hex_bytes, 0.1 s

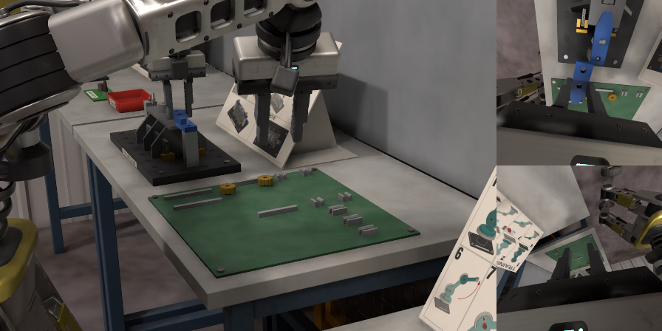R 27 266 925, -7 92 40, -99 -1 -16, 30. L -158 421 1629, 0 100 -1, 97 0 26, 28. Base. Camera 1395, -1 32 95, 100 4 0

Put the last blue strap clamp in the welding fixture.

800800800800800800BA49217F67F47FF7FE7DEFF1800800800
